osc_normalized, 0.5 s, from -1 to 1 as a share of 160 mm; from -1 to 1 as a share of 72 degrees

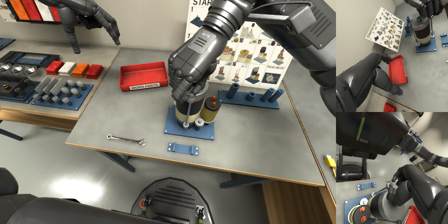R 342 9 1019, -10 8 -99, -77 62 13, 7, tips 17 31 107, 18 63 108, 6 43 73, -10 40 66, -22 40 58. L 458 279 1063, 0 -1 -100, -57 82 -1, 94, tips 15 8 124, 24 -101 125, 6 -102 125, -10 -41 66, -21 -39 59. Base. Camera 140 16 1266, 53 11 -84, 17 -98 -2

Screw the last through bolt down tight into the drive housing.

[-0.002, -0.005, -0.001, 0.002, 0.000, 0.008, 0.86, 0.000, 0.000, 0.000, 0.000, 0.000, 0.000, -0.001, -0.001, 0.006, 0.000, 0.000, 0.000, 0.001, -0.007, 0.012, -0.001, -0.005, 0.002, 0.000, 0.000, 0.000, -0.97, 0.000, 0.000, 0.000, 0.000, 0.000, 0.000, 0.000, 0.000, 0.000, 0.000, 0.000, 0.000, 0.000, 0.000, 0.000, 0.000, 0.000, 0.000]
